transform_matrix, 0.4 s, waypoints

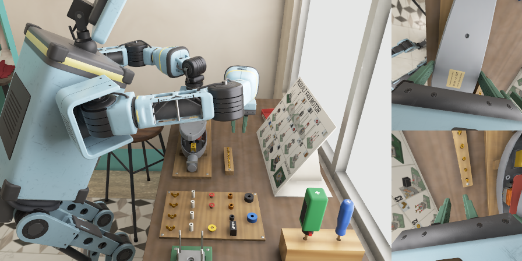R 593 -226 90, -1 -1 -100, -80 60 1, 30. L 495 -67 108, 0 0 -100, 76 -65 0, 100. Base. Camera -176 -1043 716, 50 71 -49, 82 -57 0
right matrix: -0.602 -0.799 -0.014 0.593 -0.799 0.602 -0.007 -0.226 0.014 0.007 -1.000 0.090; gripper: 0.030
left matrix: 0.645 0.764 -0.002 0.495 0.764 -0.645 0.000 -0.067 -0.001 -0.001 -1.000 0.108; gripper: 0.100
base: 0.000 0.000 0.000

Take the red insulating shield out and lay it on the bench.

right matrix: -0.600 -0.800 -0.014 0.529 -0.800 0.600 -0.007 -0.142 0.014 0.007 -1.000 0.094
left matrix: 0.906 0.424 -0.001 0.560 0.424 -0.906 -0.002 0.055 -0.001 0.001 -1.000 0.132; gripper: 0.090
